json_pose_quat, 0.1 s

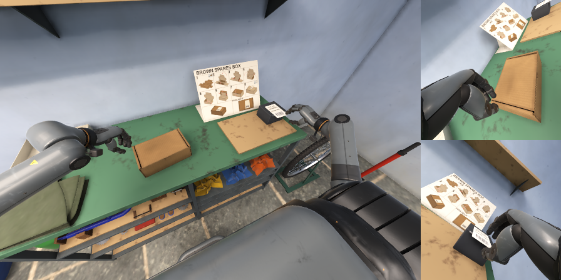R 483 -658 116, 69 1 -72, 72 0 69, 31, tips 17 23 124, 26 70 125, 6 70 125, -15 71 121. L 570 147 162, 7 -5 -100, -79 60 -9, 12, tips 17 -32 124, 25 -61 124, 6 -61 125, -14 -61 121. Base. Head -24 50. Camera 120 -31 608, 60 -26 -76, -40 -92 0
{"right": {"position": [0.483, -0.658, 0.116], "rotation": [0.260, 0.654, 0.659, 0.265], "gripper": 0.031, "thumb": [0.017, 0.023, 0.124], "index": [0.026, 0.070, 0.125], "middle": [0.006, 0.070, 0.125], "ring": [-0.015, 0.071, 0.121]}, "left": {"position": [0.570, 0.147, 0.162], "rotation": [0.021, -0.443, 0.896, -0.038], "gripper": 0.012, "thumb": [0.017, -0.032, 0.124], "index": [0.025, -0.061, 0.124], "middle": [0.006, -0.061, 0.125], "ring": [-0.014, -0.061, 0.121]}, "base": [0.000, 0.000, 0.000], "head": [-0.411, 0.864]}

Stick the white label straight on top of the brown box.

{"right": {"position": [0.496, -0.657, 0.095], "rotation": [0.292, 0.640, 0.647, 0.295], "middle": [0.006, 0.071, 0.124]}, "left": {"position": [0.571, 0.147, 0.161], "rotation": [0.020, -0.443, 0.896, -0.038], "index": [0.025, -0.062, 0.125], "ring": [-0.013, -0.061, 0.121]}}
